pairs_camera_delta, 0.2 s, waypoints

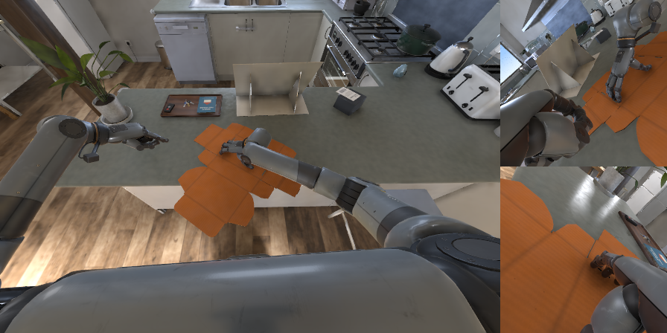R -63 -29 795, 0 53 85, -84 -47 29, 96, tips 17 -37 106, 32 130 106, 6 131 108, -21 131 104. L -361 -66 606, 12 43 89, -69 68 -23, 0, tips 37 -78 95, 29 -106 123, 6 -40 66, -13 -37 63. Base. Head -4 57. Camera 650, 0 -54 -84

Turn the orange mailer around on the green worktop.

R: position x=+4 y=-1 z=-2 rotation rx=-0.2 ry=+0.2 rz=+1.3 thumb thumb_x=+3 thumb_y=+2 thumb_z=+2 index index_x=+0 index_y=+0 index_z=+0 middle middle_x=+0 middle_y=-7 middle_z=+4 ring ring_x=+0 ring_y=-1 ring_z=+0 | L: position x=+11 y=+10 z=+25 rotation rx=-0.3 ry=-0.2 rz=+0.1 thumb thumb_x=-1 thumb_y=+0 thumb_z=+0 index index_x=+1 index_y=-4 index_z=-3 middle middle_x=+0 middle_y=+0 middle_z=-1 ring ring_x=+0 ring_y=-1 ring_z=-4 | base forward=+0 left=+0 turn_left=+0.0
